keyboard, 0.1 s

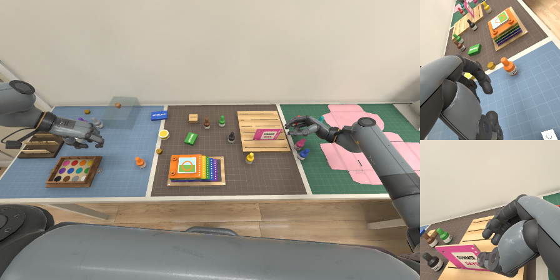R 345 538 420, -91 42 -1, -1 -1 100, 21, tips 16 28 123, 25 66 124, 6 66 125, -13 40 66. L -439 508 314, 1 100 -1, -98 1 -22, 15, tips 17 -25 107, 26 -68 109, 6 -44 75, -13 -40 67. Base. Head 4 56. Camera 640, 0 83 56, 100 0 0

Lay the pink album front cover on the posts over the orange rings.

R> a7 f3 x1
